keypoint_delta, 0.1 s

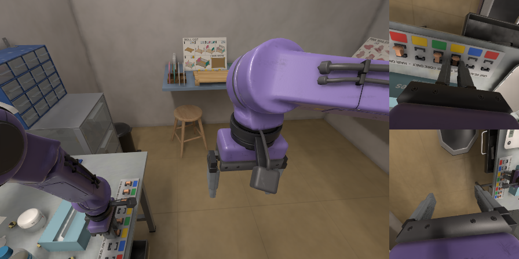R 85 294 211, 0 100 0, -100 0 -7, 94. L -275 637 282, -1 100 0, 9 0 -100, 20. Base. Camera 669, 0 60 80, 100 0 0

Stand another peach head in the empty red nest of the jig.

R500500500 L500495500 B500500500
